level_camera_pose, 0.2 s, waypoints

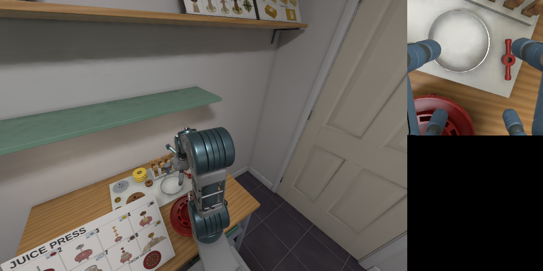R -129 610 564, -18 94 28, 98 15 16, 115, tips 0 -66 157, 68 0 158, 0 68 158, -68 0 158. Base. Camera 782, 0 55 83, 100 0 0
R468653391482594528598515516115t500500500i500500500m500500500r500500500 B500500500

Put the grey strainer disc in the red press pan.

R451656392474592529596521519093t500512500i488500500m500488500r512500500
